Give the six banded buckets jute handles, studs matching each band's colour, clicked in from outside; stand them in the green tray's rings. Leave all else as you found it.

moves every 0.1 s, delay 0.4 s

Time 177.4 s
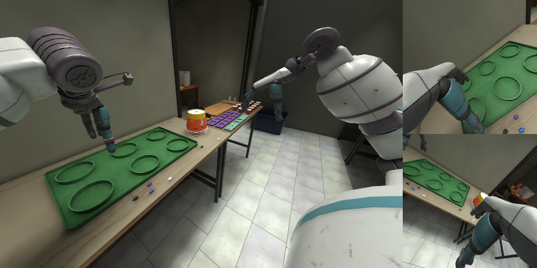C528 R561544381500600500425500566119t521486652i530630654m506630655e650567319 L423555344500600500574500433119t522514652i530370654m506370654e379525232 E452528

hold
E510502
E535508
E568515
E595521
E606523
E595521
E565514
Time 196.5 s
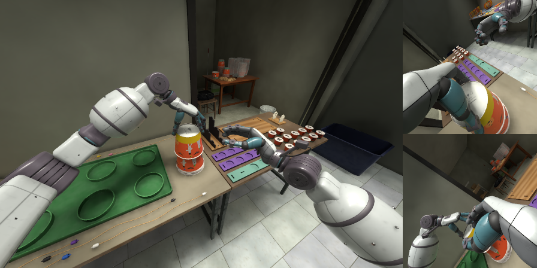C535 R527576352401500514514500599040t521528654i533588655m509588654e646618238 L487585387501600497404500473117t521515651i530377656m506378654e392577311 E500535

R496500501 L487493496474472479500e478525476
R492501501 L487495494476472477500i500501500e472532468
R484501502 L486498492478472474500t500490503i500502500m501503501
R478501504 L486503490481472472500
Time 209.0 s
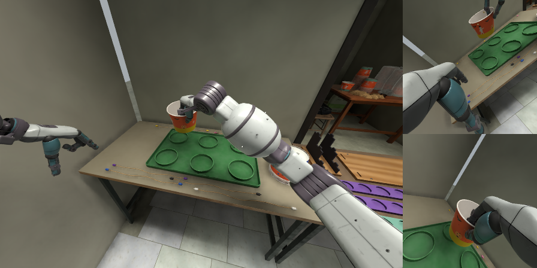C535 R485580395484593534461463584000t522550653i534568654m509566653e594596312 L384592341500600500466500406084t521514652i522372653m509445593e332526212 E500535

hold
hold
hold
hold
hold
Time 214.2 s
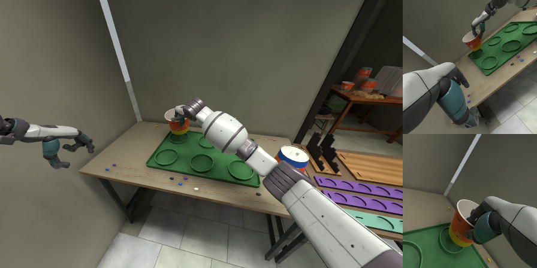C535 R469609431484593533460464584000t522550653i534568654m509566654e571598317 L384592341500600500466500406036t524479640i522399651m509445593e332526212 E500535

Lt500494500i501510499
Li501506500
Li501505500
Lt500501500i501504500
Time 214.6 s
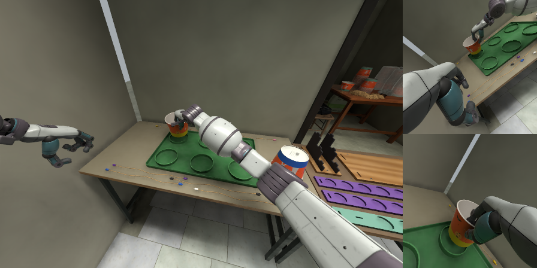C535 R468615434484593534461463584000t522550653i534568654m509566654e568600317 L384592341500600500466500406021t524470633i525410636m509445593e332526212 E500535

Lt499500500i500504500
Lt500498500
Lt500500499i500501499
R499503500499500500500 Lt500498499i500503499m500500498
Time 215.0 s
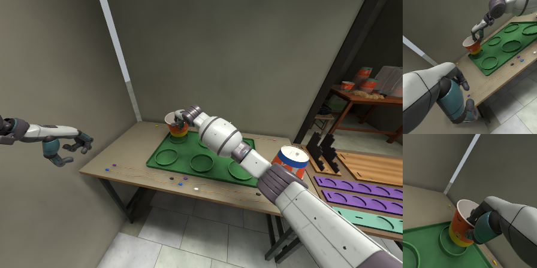C535 R468615434484593534461463584000t522550653i534568654m509566654e568600317 L384592341500600500466500406014t524466633i526418636m509445593e332526212 E500535

R499506500497500500500 Lt500498500i500500499m500500499
R498511501496500500500 Lt500499500i500501500
R498515501495500501500 Lt500497499i500502499m500500498
R497518500495500501500 Lt500499500i500499500m500500501
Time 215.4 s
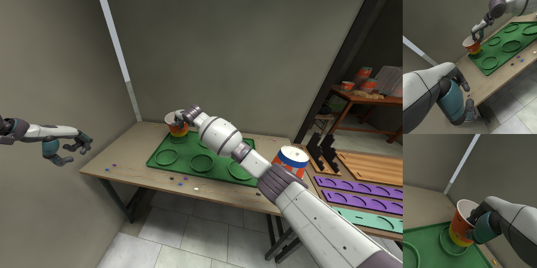C535 R468615434484593533461463584000t522550653i534568654m509566654e568600317 L384592341500600500466500406012t524466633i526421635m509445593e332526212 E500535

R499519501496500500500
R499516500 Li500498501
R500513500
R500508500
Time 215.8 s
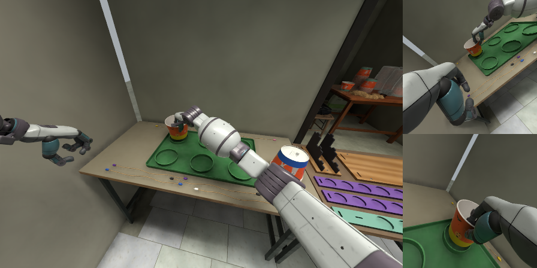C535 R467622434483595527461469587000t522550653i534568654m509566654e566600317 L384592341500600500466500406008t524463632i526422634m509445591e332526212 E500535

R500504500
R500502500
hold
hold
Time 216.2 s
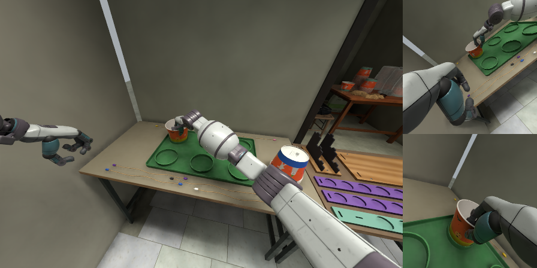C535 R467627434483595525461470587000t522550653i534568654m509566654e564602316 L384592341500600500466500406010t524463633i526420635m509445593e332526212 E500535

Rt500504499i499498500m500497499
Rt500499500i500499500m500499500
Ri500501500m500501500
Rt500499500
Ri500502500m500502500
Rt500499500i500502500
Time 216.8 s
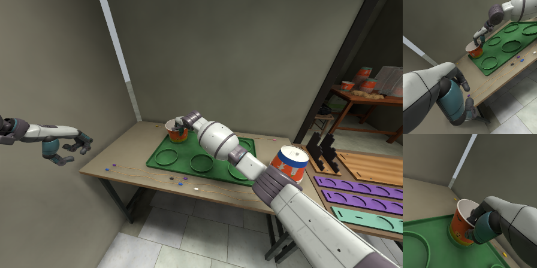C535 R467627434483595525461470587000t522549653i534569655m509567654e564602316 L384592341500600500466500406010t524463633i526420635m509445593e332526212 E500535

Rt500495500i500506500m500506500
Rt500491500i500508500m500508500
Ri500506500
hold
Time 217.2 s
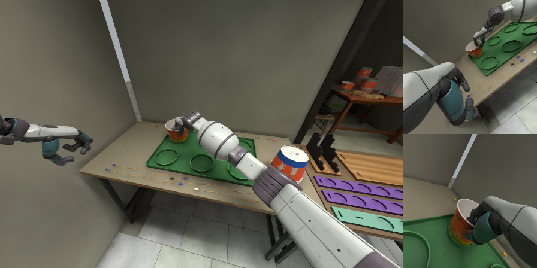C535 R467628434483595525461470587001t522548653i534570655m509569654e564602316 L384592341500600500466500406010t524463633i526420635m509445593e332526212 E500535

hold
hold
R500497500t499500500
R500493499
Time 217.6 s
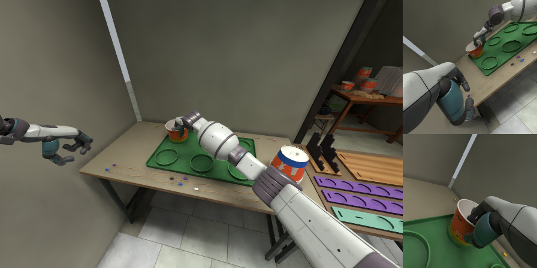C535 R467628434483595525461470587017t522539653i534577655m509576654e564602316 L384592341500600500466500406010t524463633i526420635m509445593e332526212 E500535

R501485499e504493504
R501477499e505489506
R501467499m500501501
R501462499
R500463499m500501500
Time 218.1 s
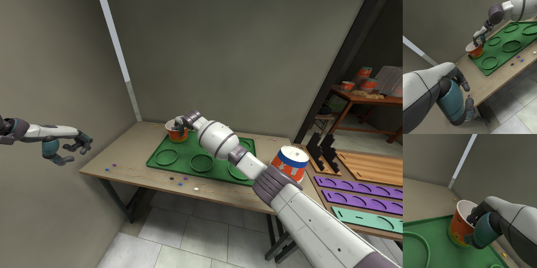C535 R467625434483595525461470587018t521539653i534578655m509576654e565601317 L384592341500600500466500406010t524463633i526420635m509445593e332526212 E500535

R500471500
R500483500
hold
R500499500
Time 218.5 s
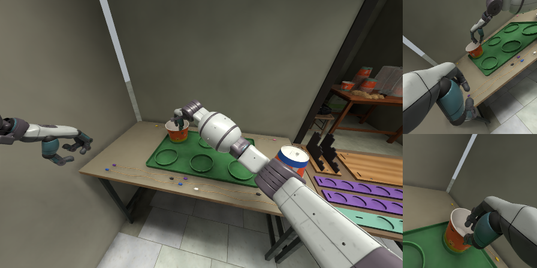C535 R467610433483595526461470587018t521539653i534578655m509577655e566595320 L384592341500600500466500406010t524463633i526420635m509445593e332526212 E500535

hold
hold
R508499496500501500500 L507499506501498500500
R517498491499502500500 L516499512502497500500
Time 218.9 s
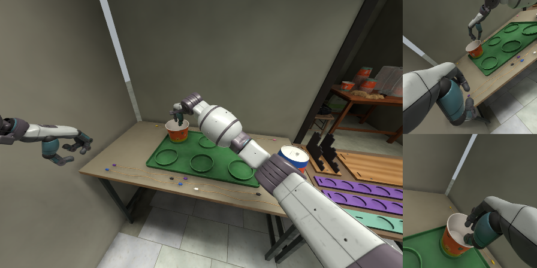C535 R467605433483595525461470587018t521539653i534578655m509578654e566593321 L384592341500600500466500406010t524463633i526420635m509445593e332526212 E500535

R526497488499503500500e525504495 L523500516502495500500
R529495486499504499500 L526499519503494500500
R531495484499504499500 L528499521504493500500e505571532
R534496482498505499500 L531499524504492500500e511570540
R539495480498505499500 L536499527504492500500
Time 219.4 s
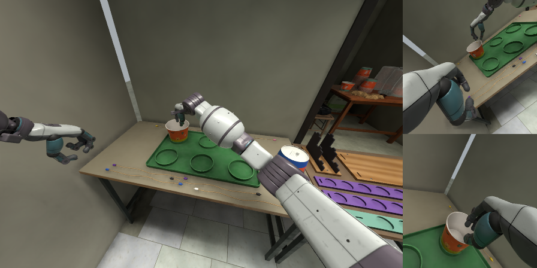C535 R472605431484595525463471588018t521539653i534578655m509578654e572594319 L389592345501600502469502405010t524463633i526420635m509445593e331538217 E500535

R543494478498505499500 L541498530505491500500
R550492475497506499500e540502484 L546497534505490500500
R556492472497508499500e544500482 L551497537506489500500
R558491471497508499500e546500480 L550497536506490500500
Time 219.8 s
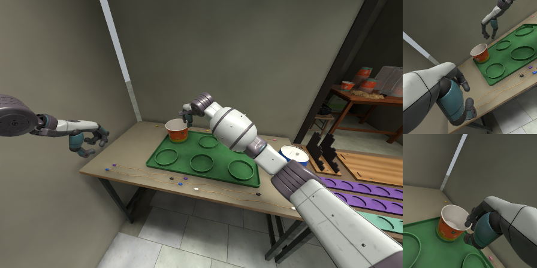C535 R486602424487596525468472591018t521539653i534578655m509578654e585597315 L401591354501600507480507402010t524463633i526420635m509445593e335567234 E500535

R558494470497507498500e544500478 L545499532504492500500
R558491470497507498500e544497476 L532499523503495501500
R558490469497508499500e543495475 L520499514502498501500
R558491469496508499500e542494473 L508500506
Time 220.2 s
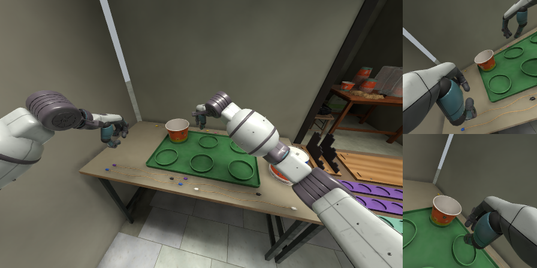C535 R508599413490597524477475594018t521539653i534578655m509578654e604599307 L420590369501599514494514401010t524463633i526420635m509445593e349587259 E500535

R557491469496508498500e541491472
R558491470497507498500e541489470
R558492471497507498500e541489467
R556493472497506499500e539487466 L501500500
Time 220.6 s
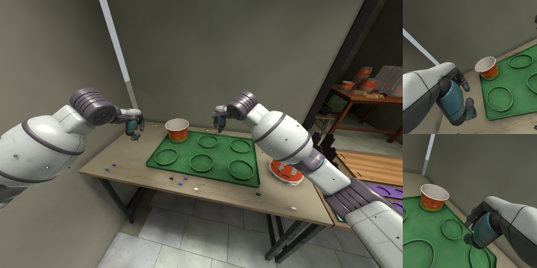C535 R532595399494597522487478597018t521539653i534578655m509578654e622597296 L432590378500599517500517401010t524463633i526420635m509445593e358591270 E500535

R551492474498504499500
R539495480
R526496487
R512499494
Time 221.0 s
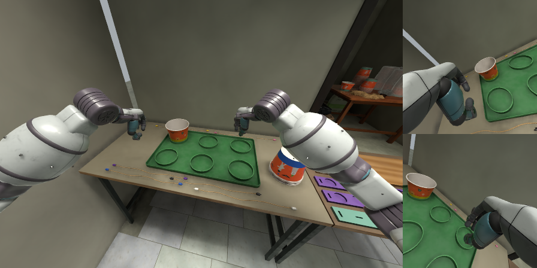C535 R557592387499598519497481598018t521539653i534578655m509578654e640593282 L432590379500598518500518402010t524463633i526420635m509445593e358592270 E500535

hold
hold
hold
B500500501
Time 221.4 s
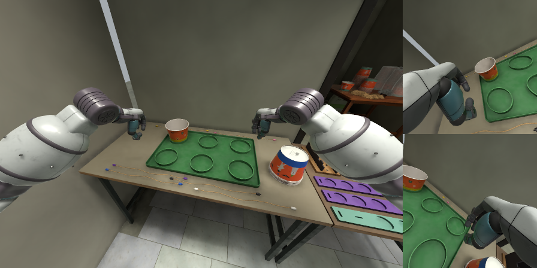C535 R572590379500598518499482598018t521539653i534578655m509578654e649589272 L432589379500598518500518402010t524463633i526420635m509445593e358592271 E500535

B502500508
B504500522
B507500537
B510501551
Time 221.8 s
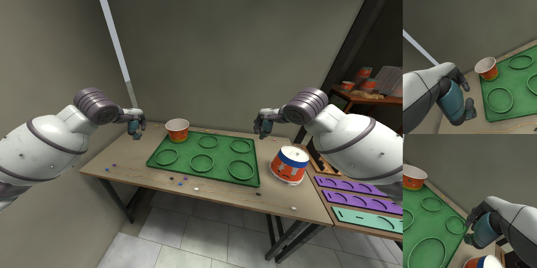C535 R572590379500598518499482598018t521539653i534578655m509578654e649589272 L432590378500598517500517402010t524463633i526420635m509445593e358591270 E500535

R499500501 B513501562
B514501569
B515501572
B514501571
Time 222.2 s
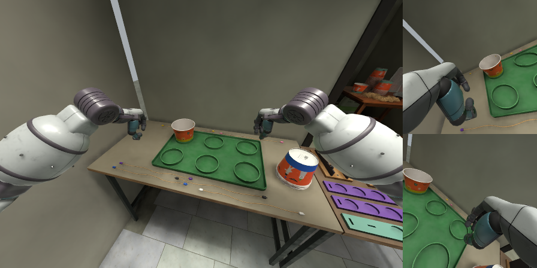C535 R572590379500598518499482598018t521539653i534578655m509578654e647589276 L432589379500598518500518402010t524463633i526420635m509445593e356592268 E500535

B513500567
B512500559
B510501548
B507501534
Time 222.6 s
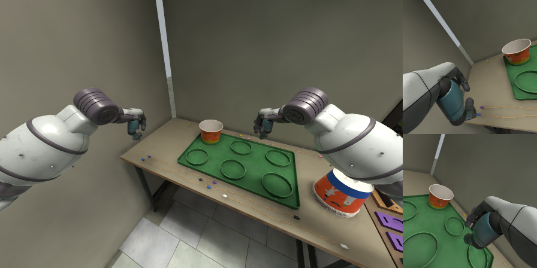C535 R572590379500598517499483598018t521539653i534578655m509578654e647589277 L432590378500598518500518402010t524463633i526420635m509445593e356591267 E500535

B503500518
B505499505
B515496500
B531492500
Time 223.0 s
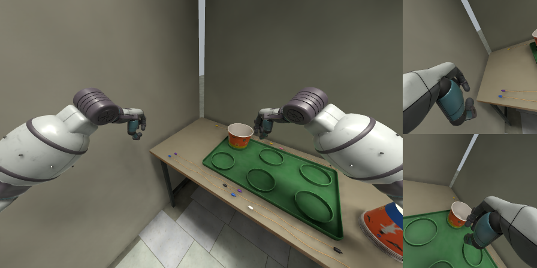C535 R572590379500599517499483599018t521539653i534578655m509578654e648589274 L432590378500598518500518402010t524463633i526420635m509445593e357591269 E500535

B544489501
B551488501
B550488501
B542489501
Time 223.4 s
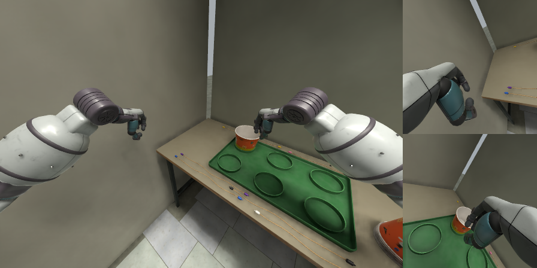C535 R572589380500598518499482598018t521539653i534578655m509578654e650590277 L432589379500598518500518402010t524463633i526420635m509445593e358592275 E500535

B528493501
B512497501
hold
hold
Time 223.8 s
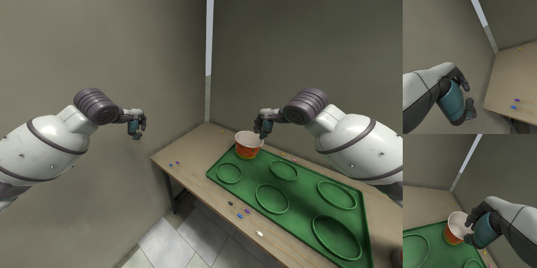C536 R572591379500599517499483599018t521539653i534578655m509578654e649589273 L432590378500599517500517401010t524463633i526420635m509445593e358591271 E500535

hold
hold
hold
hold
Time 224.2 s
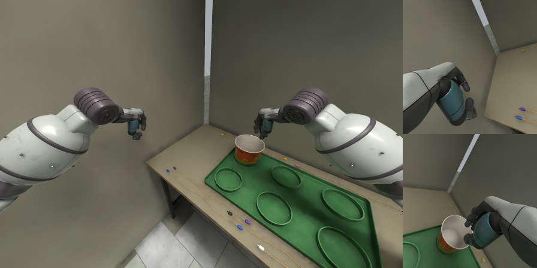C535 R572590379500598517499483598018t521539653i534578655m509578654e649589272 L432590378500598517500517402010t524463633i526420635m509445593e358591270 E500535

hold
hold
Rt500498500i499502501m500499500
Rt500487502i498515503m499492495
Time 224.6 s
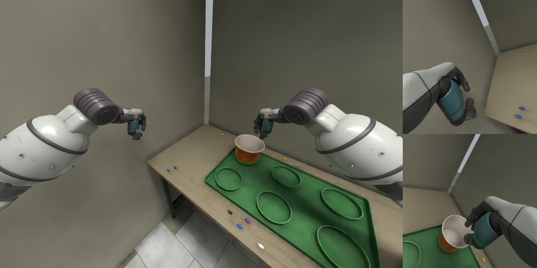C535 R572590379500598517499483598018t521539653i534578655m509578654e649589272 L432590378500598517500517402010t524463633i526420635m509445593e358591270 E500535

Rt500469503i498534503m498478472
Rt501457500i491543499m499478453
Rt501460496i492537495m500485452
Rt501474495i493521495m501498466
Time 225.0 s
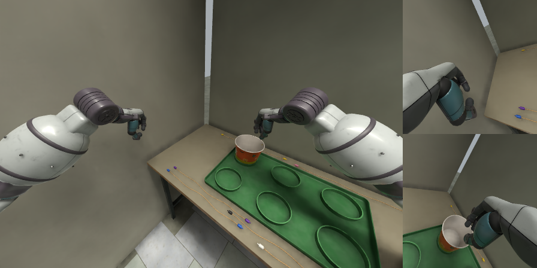C535 R572590379500598518499482598019t521538654i534579655m509577654e649589273 L432590379500598518500518402010t524463633i526420635m509445593e358592270 E500535

Rt500487497i495508497m501501484
Rm501501493
hold
hold
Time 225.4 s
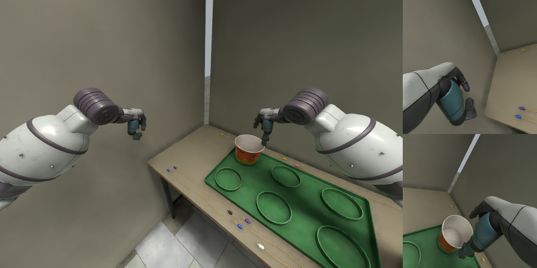C535 R572590379500598518499482598074t522494654i526624655m508553604e649589272 L432590379500598518500518402010t524463633i526420635m509445593e358592270 E500535

R499495504500502501500t500503501i500497501 L502501500500501500500
R497490509499504501500t500507502i500494502 L505501500499503500500
R494491519498507502500t500510502i500491502 L508502501498505500500
R491499529498509504500t500511501i500489501 L510503501498506500500
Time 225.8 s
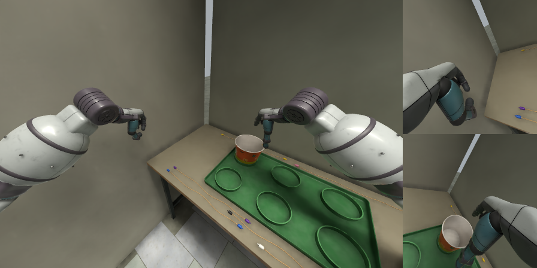C535 R572590379500598518499482598085t522486652i522629653m509554593e649589272 L432590378500598517500517402010t524463633i526420635m509445593e358592270 E500535

R489514537498511504500t500511500i500489500 L513504501498507500500
R488526542498512504500t500509499i500490499 L514504501497508500500
R487533544498512504500t500509499i500490499 L514504501497509500500
R487534544499512504500t499509499i499490497e467513524 L514504501497509500500
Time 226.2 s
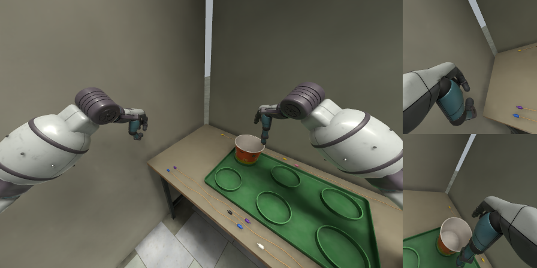C535 R570587385498599516507485599073t522494654i522621655m509554593e642590281 L435590379501599516495516401010t524463633i526420635m509445593e359592272 E500535

R487535544499512504500t500509497i500490492e467511522 L514504500497508500500
R487535544499513504500t501510491i502490487e465510522 L514503500497508500500
R487535544500513504500t502511484i503491484 L514503501498508501500
R487536543500512504500t502510483i502491488 L514504501498508501500
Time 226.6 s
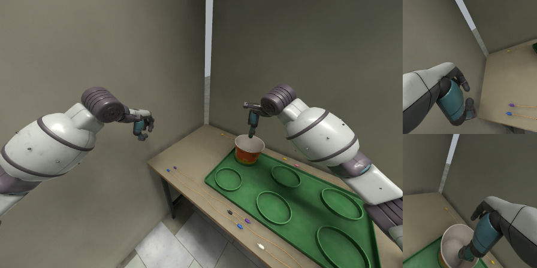C535 R565598402494599512525490596054t522506653i522608654m509554593e628596292 L441592379502599512483512402010t524463633i526420635m509445593e361592275 E500535

R487536543501512505500t502507488i502491494 L514504500497508500500
R487535544501512505500t500507495i501490499 L514504500497508500500
R487535544501512504500t500509499i501493500e458500521 L514504500497508501500
R487535544501513504500t500509500i501495500e457495521 L515503500497509501500
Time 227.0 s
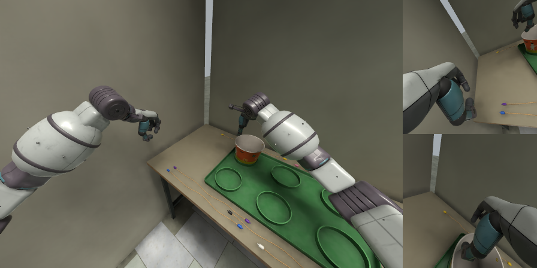C535 R559613421489599511542495590033t523520642i524594639m509554593e612600302 L447594379501600508471508404010t524463633i526420635m509445593e364593279 E500535

R487536543501512504500i500496500 L514503501498508501500
R488536542502511504500t500501500i500497500 L514504501498507500500
R489536537502509503500t500500499i500498500 L514503500498506500500
R491535531502506502500t500501500 L512503500499504500500
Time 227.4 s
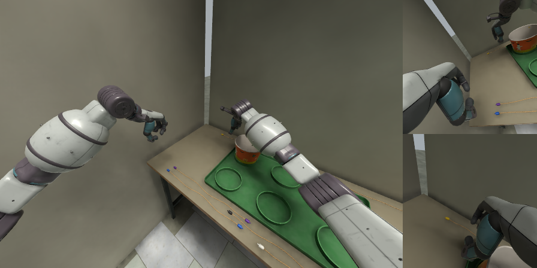C535 R554627440484598512558500582019t524529634i526583636m509554593e593599311 L453595378501600503460503408010t524463633i526420635m509445593e368593283 E500535

R494529522t500504500 L509502500
R497521513t500502499i500496498m500500499 L506502500
R499510506501501499500t500501500i500499500m499500500 L504500499500500500500
Rt500500499i500499499
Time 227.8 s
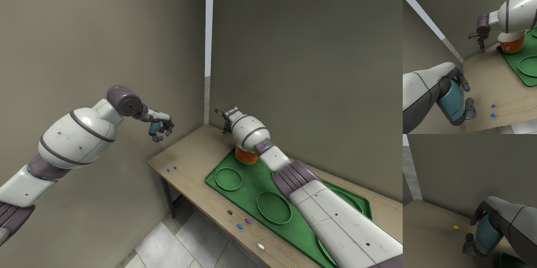C535 R548643456479597514569504573014t524533633i526580635m509554593e573593319 L459597379500600500451500413010t524463633i526420635m509445593e372593286 E500535

Rt500501501i500502501
Rt500501500
Rm501500500
R499502501
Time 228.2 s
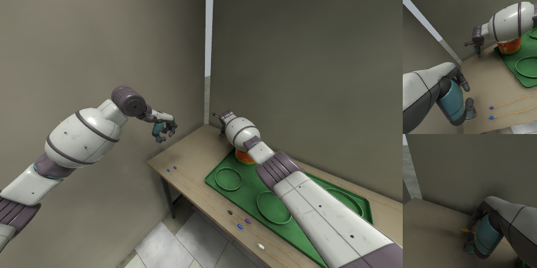C535 R546650461480597515570504571010t524536633i526578635m508554593e566590322 L461597379500600500450500413010t524463633i526420635m509445593e373594287 E500535

R498503502501499500500
R497504503
R498505503
R498505502
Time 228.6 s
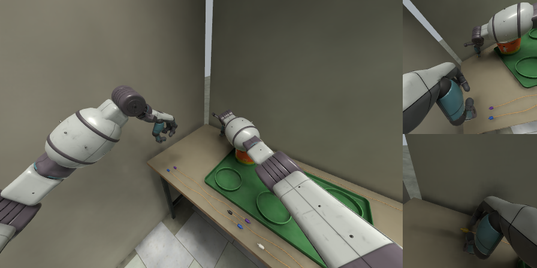C535 R547650462480597515570503571010t524537633i526580635m508554593e566591322 L461597379500600500450500413010t524463633i526420635m509445593e373594287 E500535

R499505501
R500505500
R500505500
R500505500
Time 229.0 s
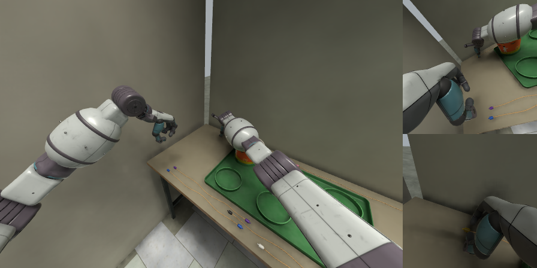C535 R546652463480597516569503572010t524537633i526580635m509554593e564590322 L461597379500600500450500413010t524463633i526420635m509445593e373594287 E500535

R500500500
hold
hold
hold
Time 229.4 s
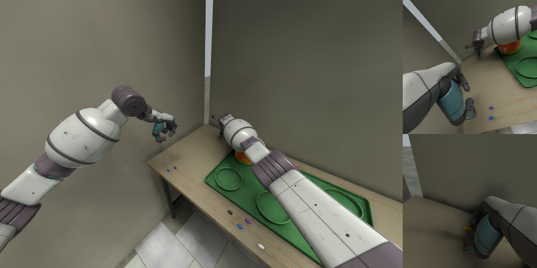C535 R545654463480597516569503572010t524537633i526580635m509554593e563590322 L461597379500600500450500413010t524463633i526420635m509445593e373594287 E500535

hold
Ri499500500
hold
Rt500504500i500496500
